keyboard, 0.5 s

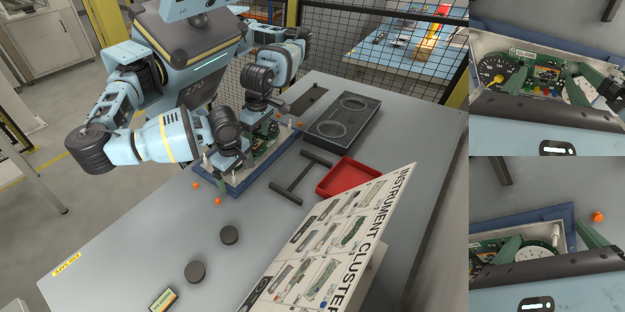R -31 576 515, 8 99 9, -65 12 -75, 110. L 39 534 634, 0 100 0, -65 0 -76, 76. Base. Camera 596, -4 69 72, 100 6 0

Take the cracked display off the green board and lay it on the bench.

L> f20
